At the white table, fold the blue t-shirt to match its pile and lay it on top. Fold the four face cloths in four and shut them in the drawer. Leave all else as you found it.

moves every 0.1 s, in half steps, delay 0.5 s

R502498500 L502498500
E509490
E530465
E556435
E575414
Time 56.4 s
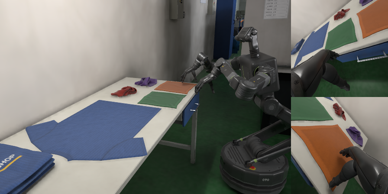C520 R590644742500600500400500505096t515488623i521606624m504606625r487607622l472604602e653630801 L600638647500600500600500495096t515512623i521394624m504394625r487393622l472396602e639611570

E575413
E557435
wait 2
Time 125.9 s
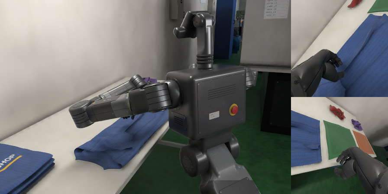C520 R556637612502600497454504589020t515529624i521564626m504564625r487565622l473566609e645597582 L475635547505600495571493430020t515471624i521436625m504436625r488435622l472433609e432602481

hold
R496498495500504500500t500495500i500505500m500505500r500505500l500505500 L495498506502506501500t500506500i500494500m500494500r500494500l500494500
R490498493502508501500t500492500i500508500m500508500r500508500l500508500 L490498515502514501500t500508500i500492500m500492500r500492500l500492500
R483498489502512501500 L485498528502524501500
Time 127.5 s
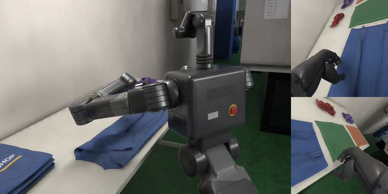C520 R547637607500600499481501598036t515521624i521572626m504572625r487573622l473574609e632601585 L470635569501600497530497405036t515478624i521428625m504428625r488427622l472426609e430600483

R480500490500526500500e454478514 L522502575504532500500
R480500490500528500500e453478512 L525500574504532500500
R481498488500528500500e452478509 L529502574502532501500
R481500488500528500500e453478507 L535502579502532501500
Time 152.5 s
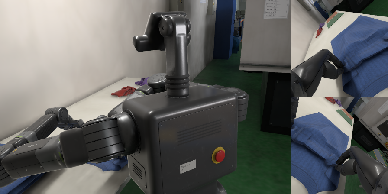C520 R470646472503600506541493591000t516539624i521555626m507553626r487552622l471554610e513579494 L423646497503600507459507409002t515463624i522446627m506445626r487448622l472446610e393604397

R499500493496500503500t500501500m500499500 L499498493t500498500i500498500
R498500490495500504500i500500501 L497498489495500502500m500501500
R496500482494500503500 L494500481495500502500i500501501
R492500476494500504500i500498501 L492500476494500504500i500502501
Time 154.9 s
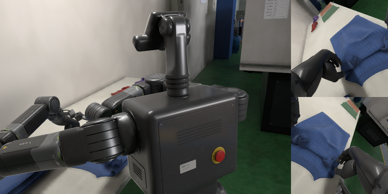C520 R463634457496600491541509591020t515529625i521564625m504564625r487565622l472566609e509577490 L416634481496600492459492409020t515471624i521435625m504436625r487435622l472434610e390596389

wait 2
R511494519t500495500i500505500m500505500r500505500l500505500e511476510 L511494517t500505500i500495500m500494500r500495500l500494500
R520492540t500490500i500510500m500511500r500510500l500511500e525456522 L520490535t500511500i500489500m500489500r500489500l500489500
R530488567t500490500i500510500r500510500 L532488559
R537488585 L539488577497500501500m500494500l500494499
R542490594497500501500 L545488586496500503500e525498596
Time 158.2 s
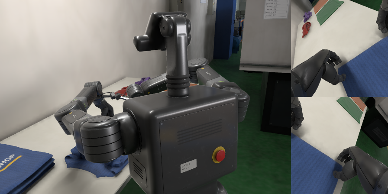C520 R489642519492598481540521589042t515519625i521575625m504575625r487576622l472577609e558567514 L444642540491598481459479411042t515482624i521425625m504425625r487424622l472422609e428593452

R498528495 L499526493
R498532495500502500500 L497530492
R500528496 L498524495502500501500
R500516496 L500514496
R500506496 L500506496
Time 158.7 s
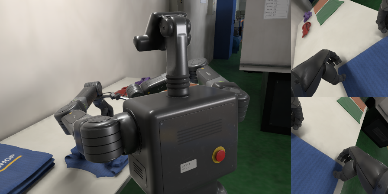C520 R489642519492598481540521589042t515519625i521575625m504575625r487576622l472577609e558567514 L444643540491598481459479411042t515482624i521425625m504425625r487424622l472422609e428594452

R500502496 L500504496
R500504496 L500504496
R499504497 L499504497
R499506497 L499504497i501500500
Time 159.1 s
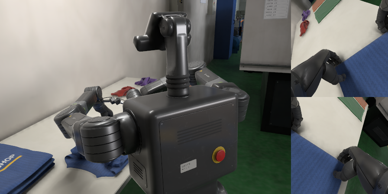C520 R488648519492598481541521589042t515519625i521575625m504575625r487576622l472577609e556571514 L443649539491598481459479411042t515482624i521425625m504425625r487424622l472422609e428597451

hold
R499504497
Rt500499500 L500506496
R500502496i501501501
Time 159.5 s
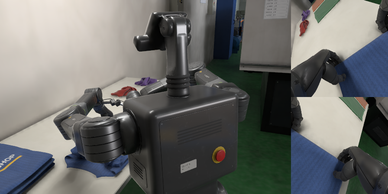C520 R488650518491598481541521589042t515519625i521575625m504575625r487576622l472577609e556571514 L443650539491598481459479411042t515482624i520425625m504425625r487424622l472422609e427598450

Rt501499499m500501500 L500504496
hold
Li500499501
hold
Li500498501
hold
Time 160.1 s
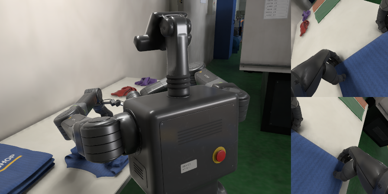C520 R488650518492598482541520589042t515518625i521575625m504575625r487576622l472577609e555572514 L443650539491598482459480411042t515482624i521425625m504425625r487424622l472422609e427598450

Rt500500501 Li501498500
Ri500502500 Lt499500501
Rt500504501i500496500m500496500r500495500l500495500 L498506495497500501500t500496500i500505500m500504500r500505500l500506500
R498502495496498503500t500505500i500495500m500495500 L499504493t500495500i500505500m500505500
R497502492494498503500t500505500m500495500r500495500l501494500 L498504490495500502500t500494500m500505500r500505500l500506500
R497502492t500505500i500495500m500495500r500495500l501494500 L496502491494500504500t500495500i500505500m500505500r500505500l500505500
R497500492495500502500t500505500i500495500m500495500r500495500l500495500 L496502491494500504500t500495500i500505500m500505500r500505500l500505500
R497500492495500502500t500505500i500495500m500495500r500495500l500495500 L496502491494500504500t500494500i500505500m500505500r500505500l500505500
R497500492495500502500t500505500i500495500m500495500r500495500l500495500 L498502490494500504500t500494500i500505500m500505500r500505500l500505500
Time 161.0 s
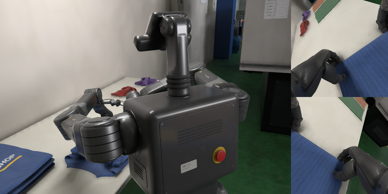C520 R488650518491598482541520589040t515519625i521574625m504574625r487573622l472575609e556571514 L443650539491598482459480411038t515480625i521427625m504427625r487427622l472425609e427598450

R497500492495500502500t500506500i500495500m500495500r500495500l500495500 L498500490t500494500i500505500m500505500r500505500l500505500
R497502492495500502500t500506500i500495500m500495500r500494500l500495500 L497500489495500502500t500494499i500505500m500505500r500506500l500505500
R497500492496500503500t500506500i500494500m500495500r500494500l500495500 L496502491495500502500t500493499i500505500m500505500r500506500l501505500
R498500490496500503500t500507500i500494500m500494500r500494500l500495500 L497502492495500502500t500493500i500506500m500506500r500506500l501505500
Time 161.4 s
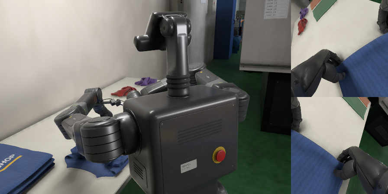C520 R488650517490597478540524588028t515525625i521567625m504568625r487567622l472568609e556572515 L442650538490597478460476412027t515475625i521434625m504433625r487433622l472432609e428598450

R498500490495500502500t499508499i500493499m500494499r500494500l500495500 L497500492496500503500t500494500i500506500m500506500r500506500l500505500
R497502492495500502500t499509499i500492499m500494499r500494500l500495500 L496500491496500503500t500493499i500507499m500506499r500506500l500504500
R497500492496500503500m500494500r500494499l500495500 L496502491495500502500t500497499i500508499m500507499r500506500l500504500
R497500492496500503500t500504499i500493500m500494500r500494499l500495500 L496502491495500502500i500508499m500507499r500506500l500505500
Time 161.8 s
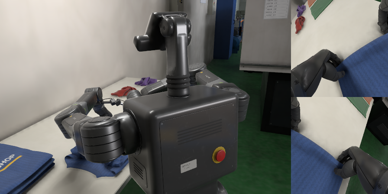C520 R487650516488596475540528587019t515529625i521562626m504562626r487561622l472562609e557572515 L442650536489596475460472413017t515470625i521438626m504438626r487440622l472438609e428597451

R497500492495500502500i500498499m500494499r500494500l501495500 L496500491496500503500i500508499r500505500
R497500492m500493499l501496500 L496500491496500503500i500508498m500507499l500505500
R498500495m500493499 Lt500489497i499505498m500503498
R500502496500500500500t500511497i499494498m501498498 L498502495t502472491i498513495m501507496
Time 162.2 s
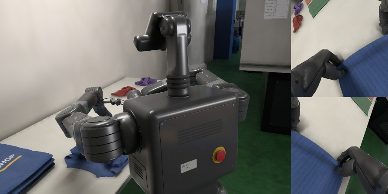C520 R486650514487595472540531586010t515532626i521557626m504557626r487554622l472555609e557573515 L441650535487595472460469413010t515468625i521443626m504443626r487447622l472444609e429596451

Rt502527490i498485495m501495496 Lt505458482i497520491m501510494
Rt504541481i498478491m501491494 Lt506452476i497525488m501513493
R499502497t505545476i498476489m501487493 L499502497
Ri499476488 Li497525487m502513493
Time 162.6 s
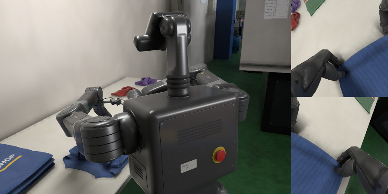C520 R486650513486594469539534585009t516531626i522557626m503552627r487548622l473549609e558574515 L441650534486594469461466415009t515472626i522448626m504449626r487452622l472450609e429596452

L499504497t506453475i497526487m504514493
Rt505543476i498475488
Rm504487493
hold
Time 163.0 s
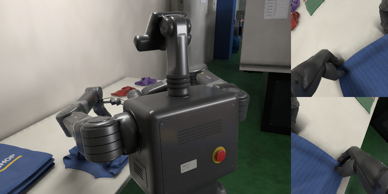C520 R486650513485594469539534585004t516534625i520554626m503553626r487548622l473549609e558574515 L441650533486594469461466415005t515469625i522448626m502448626r487452622l472451609e429596452

Rt505543476m503486493
hold
hold
hold
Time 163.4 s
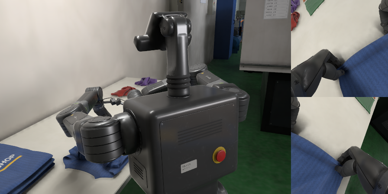C520 R486650513485594469539534585003t516535625i520554626m501553626r487548622l473549609e558574515 L441650533486594469461466415005t514469625i521449626m502449626r487452622l472451609e429596452

R499488493504500497500 L496488494504500500500
R496470487509500496500 L493470487508498497500
R492446480515498492500 L488444480514498494500
R489428474518498491500 L488426476518500491500
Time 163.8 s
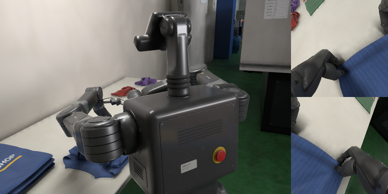C520 R486650513485594469539534585003t516535625i521553626m509553626r487548623l473549609e558574515 L441650533486594469461466415005t514469625i521449626m502449626r487452622l472451609e429596452

R487418469521500490500 L487418473521500490500
R487420469521500490500 L488420471521500490500
R487422469518500491500 L488422471518500491500
R486424470518500491500 L487422473518500491500t507453475e459484461
R488422476518500491500e461438471 L488422476518500491500e463482463
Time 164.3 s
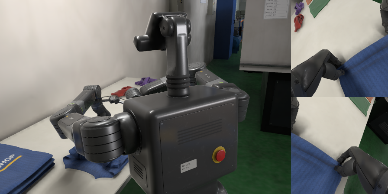C520 R485643511489596476540527588003t516535625i521553626m509552626r487548623l473549609e554568514 L439643531488596476460473412005t514468625i521449626m502449626r487452622l472451609e420596445

R489420481520500492500e466422462 L490420477518500491500e468484466
R495418488518500491500e475418458 L492420480518500491500m504515492e474486471
R498418495518498491500e482418452 L494418486518498491500
R499418497518496491500e487422451 L495418488518496491500i497527486
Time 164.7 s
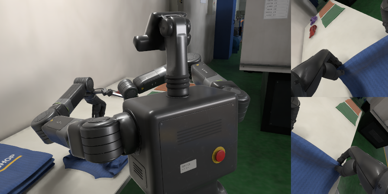C520 R482627505495599489541512590003t516535625i521553626m509553626r487548623l473549609e546557510 L437628526494599489459488410005t514468625i521448626m501448626r487452622l472451609e410594436

R500420500518494491500e490424445 L496416491520496492500
R500418500518494491500e496434451 L494418490520494492500
R500418500520492492500e500438448 L495420488518492491500
R499418502519490494500e505440446 L497418489518490491500
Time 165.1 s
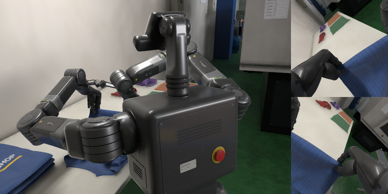C520 R480613502500600501542499591003t516535625i521553626m509553626r487548623l473549609e541545504 L435614523500600501459501409004t515468625i521448626m501448627r487452622l472451609e405591431

R500422504519486494500e511452456 L497420487519486494500
R503424515518480496500e525464473 L498422486518480496500
R507432526516476495500 L501430485515474497500
R511442535513472496500 L503442486513472496500
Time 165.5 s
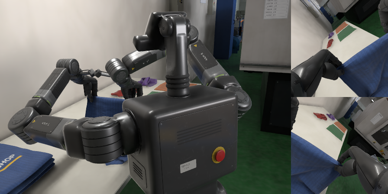C520 R480595503507599516537483591003t517536625i521553626m509553626r487548623l473549609e540526490 L433595521506599516463517409004t515467625i522448626m502448627r487452622l472451609e400587426

R512450538513470497500 L504450484513470497500
R512454538512468499500 L503456486512470499500
R513458536511470501500 L505458487512470499500
R510460537511470501500e561506522 L506458488512470499500
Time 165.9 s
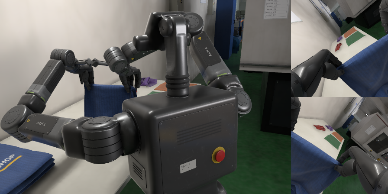C520 R479581505508596528528471592003t517536625i521554626m509553626r487548623l473549609e542519484 L432581519508596528472529408004t514467625i522448626m502448627r487452622l472451609e398584423

R510460537512470502500e560512524 L509460487511470501500
R508462538512470502500 L511460488512470502500
R508462538512470502500 L513462489512470502500
R506462537512470502500 L514462487512470504500
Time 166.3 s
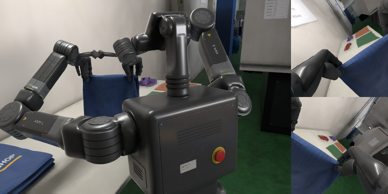C520 R481570513504593537508462592003t517536625i521554626m509553626r487548623l473549609e553516485 L432570517503593538492538408004t514467625i522448626m502447627r487452623l472451609e397580421

R504464536513470505500 L516466486512470504500
R503468538513470505500 L520468488512470504500
R501472537512470504500i498474487 L519472489512470504500
R500476531509476505500 L518476491509474505500
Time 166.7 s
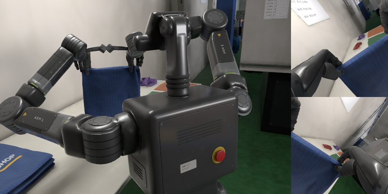C520 R482562521494589545488455589003t518536625i521554626m509553626r487548622l473549609e566518489 L433562515494589545512545412004t513467625i522448626m502447627r487451623l472451609e398576422

R501484521506482505500 L513484493507482504500r501502499
R500490509 L507490495503490504500
R499494502502496501500
R499496497 L500496496500500500500
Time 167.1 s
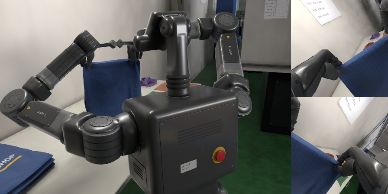C520 R482555529483585550471447580002t518536625i521554626m509553626r487548622l473549609e577521492 L435555513482585550529553420004t513467625i522448626m502447627r487451623l472451609e400571426

hold
hold
hold
R504498497 L503498499
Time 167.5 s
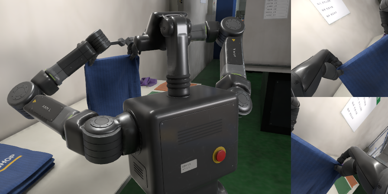C520 R481552534474582551462443573002t518536625i521554626m509553626r487548622l473549609e583525495 L438552512473582551538558428004t512467625i522448626m502447627r487451623l472451609e404567430

R504498497
hold
hold
hold
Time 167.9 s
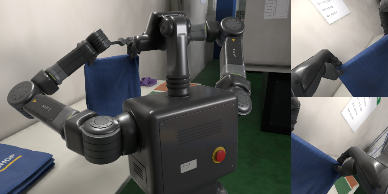C520 R481552534474582551462443573002t518536625i521554626m509553626r487548622l473549609e583525495 L438552512473582551538557427004t512467625i522448626m502447627r487451623l472451609e404567430

hold
hold
hold
hold
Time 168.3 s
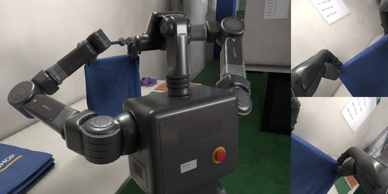C520 R482552534474582551462443573002t518536625i521554626m509553626r487548622l473549609e583525495 L438552512473582551538557427004t512467625i522448626m502447627r487451623l472451609e404567430

hold
hold
hold
hold
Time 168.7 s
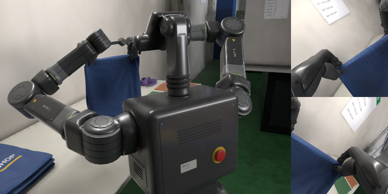C520 R482552534474582551462443573002t518536625i521554626m509553626r487548622l473549609e583525495 L438552512473582551538557427004t512467625i522448626m502447627r487451623l472451609e404567430

B500501505
B501503514
B502505527
B503507539
B503509550
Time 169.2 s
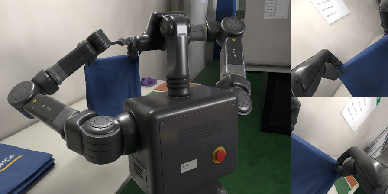C520 R481552534474582551462443573002t518536625i521554626m509553626r487548622l473549609e583525495 L438552512473582551538557427004t512467625i522448626m502447627r487451623l472451609e404567430

B504511559
B504513568
B505514573
B505515579
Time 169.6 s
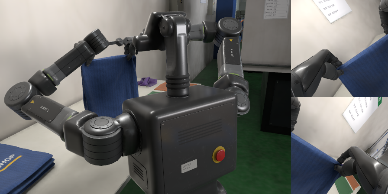C520 R476552533472582550460443571002t518536625i521554626m509553626r487548622l473549609e579525497 L433552508471582550540557429004t512467625i522448626m502447627r487451623l472451609e402567426

B505515581
B504516582
B504515580
B505514575
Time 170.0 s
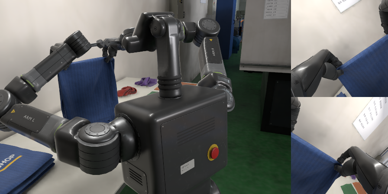C520 R450552522464582544448443564002t519536625i521554626m509553626r487548622l473549609e558525504 L412552491464582544552557436004t512467625i522448626m502447627r487451623l472451609e395567405

B505513571
B504512563
B503510554
Lt510454476 B503508544
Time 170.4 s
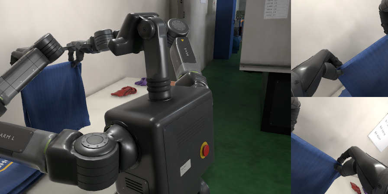C520 R417552501455582535435443550002t519536625i521554626m509553626r487547622l473549609e526525507 L387552462454582535565557450004t511467625i522448626m502447627r487450623l472451609e390567373

B502506532
B501504520
Rt502542476
hold
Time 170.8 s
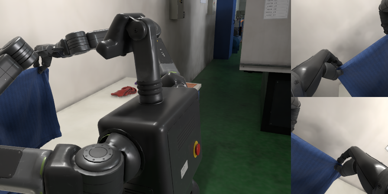C520 R393552475449582525426443536002t520536625i521554627m509553626r487547622l473549609e498525504 L371552431448582525574557464004t511467625i522448626m502447627r487450623l472451609e393567346

hold
hold
hold
hold
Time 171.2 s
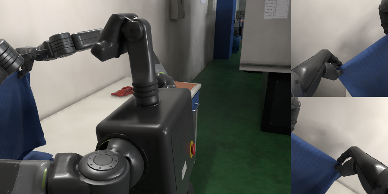C520 R383552461446582520423443528002t520536625i521554627m509553626r487547622l473549609e485525501 L366552415446582520577557472004t510467625i522448626m502447627r487450623l472451609e396567332

hold
hold
hold
hold
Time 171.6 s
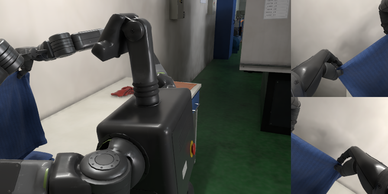C520 R383552461446582520423443528002t520536625i521554627m509553626r487547622l473549609e485525501 L366552415446582519577557472004t510467625i522448626m502447627r487450623l472451609e396567332

hold
hold
hold
hold
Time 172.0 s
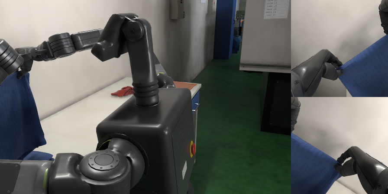C520 R383552461446582520423443528002t520536625i521554627m509553626r487547622l473549609e485525501 L366552415446582519577557472004t510467625i522448626m502447627r487450623l472451609e396567332

hold
hold
hold
hold
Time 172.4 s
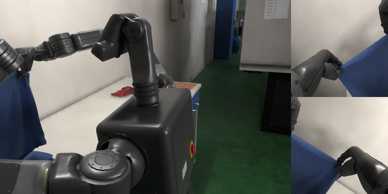C520 R383552461446582520423443528002t520536625i521554627m509553626r487547622l473549609e485525501 L366552415446582519577557472004t510467625i522448626m502447627r487450623l472451609e396567332

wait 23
R491498503 L489498504
R476498511501500502500 L474498512501500502500
R458498518501502504500 L456498518501502504500
R445498524501502504500 L444498523
R439496526501502504500 L439498525501502504500
R441496526502502506500 L437496525504502505500
R441496526502502506500 L439496525505502507500
R441498526502500506500 L439496525e499502520
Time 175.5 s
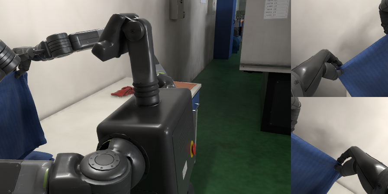C520 R380552462446582520423442528002t520537625i521554627m509553626r487547622l473549609e484526501 L362552416445582519577558472004t510467625i522448626m502447627r487450623l472451609e396567333

R441498526502500506500 L439496525502500506500e499500522
R441498526503502508500 L439496526503500508500e500500528
R439496526503502508500 L439496526503500508500e500502530
R439496526503500508500 L439498526505502507500e500500534
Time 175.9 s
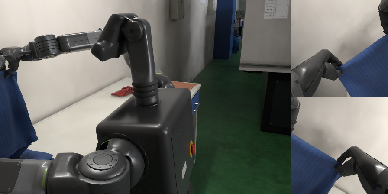C520 R367552468444580522425440529002t520537625i521554627m509553626r487547622l473549609e477529499 L349552422444580522575560471004t510467625i522448626m502447627r487450623l472451609e396569336

R439498526503500508500 L437498525505502507500e502502533
R441498526503500508500 L439498525503500508500e503496537
R439498526503500508500 L439498526503500508500
R439500526503500508500 L439498526503500509500
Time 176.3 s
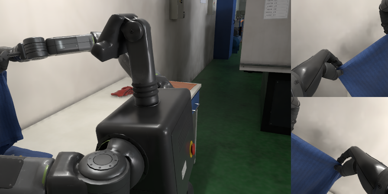C520 R352552474441577524428436528002t520537625i521555627m509553626r487547622l473549609e468533495 L334552428441577523572563472004t510467625i522448626m502447628r487450623l472451609e395569343

R441502526503500508500 L439502526503500509500
R441504526503500509500 L439504526503498509500
R441508526503500509500 L439508526505498509500
R443514525503500508500 L443512525505500509500
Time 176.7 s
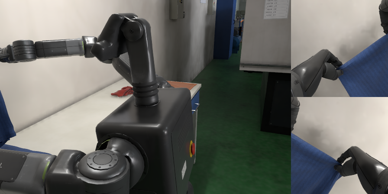C520 R339552480438574525431433527002t520537625i521555627m509553626r487547622l473549609e460537491 L321552434438575525569567472004t510467625i522448626m502447628r487450623l472451609e396568350

R452528520502500506500 L452528520
R465542515 L464542513502500506500
R483554506 L483554506
R502558499 L502558499
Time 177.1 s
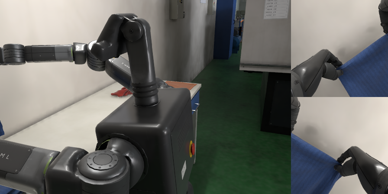C520 R327553485434571526434429526002t520537624i521555627m509553626r487547622l473549609e454542486 L309553439435571526566570474004t510467625i522448626m502447628r487450623l472451609e397568358

R528546490500502500500 L529546487499500498500
R553530483499500498500 L552528479499500496500e478536435
R568514475499500496500 L567516473498500494500
R569516474498500494500 L569516473498500494500
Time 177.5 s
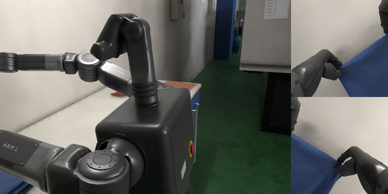C520 R317560489433569527436428525002t520537624i521555627m509553626r487547622l473549609e445551479 L299560443432569527564573475004t510467625i522448626m502447628r487450623l472451609e401568369

R563522475497500492500e531480531 L563524475498500494500
R559534476497500492500 L557532475498500494500
R554538478497500492500 L553538476497500492500
R552544479498500494500 L551540477497500492500
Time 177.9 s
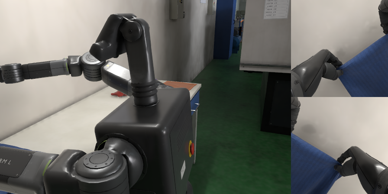C520 R323569487433569527435428525002t520537624i521555627m509553626r487547622l473549609e448552485 L305569441433570526565572474004t510467625i522448626m502447628r487450623l472451609e397576361

R550544480498500494500 L548544480498500494500e501526463
R548548480498502494500 L548548480498500494500
R546548481498502494500 L546548479498500494500
R546550479498500494500 L544550480498500494500
